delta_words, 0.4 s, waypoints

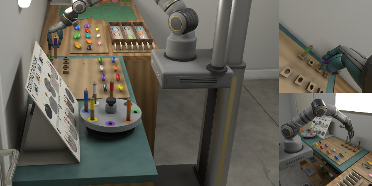R -357 662 1882, -1 100 0, -100 -1 -7, 7, tips 13 29 105, 20 46 105, 5 49 106. Base. Camera 785, 2 43 90, 100 -5 0

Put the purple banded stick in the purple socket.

R right 111 up 25 near 126 ccw 23 tipright 1 close 7t501507498i499499500m500496499 B500500500
